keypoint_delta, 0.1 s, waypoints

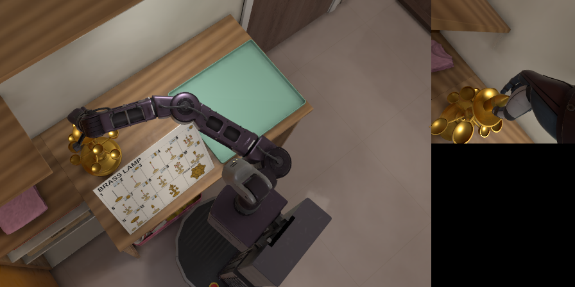R -354 1352 489, 1 100 0, -76 0 65, 17, tips 12 19 104, 13 60 105, 6 37 56, -8 34 51, -18 33 46. Base. Camera 1688, 6 95 31, 100 -6 0

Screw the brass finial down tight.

R500500501511500505492500494t500500500i500500500m500500500r500500500l500500500 B500500500
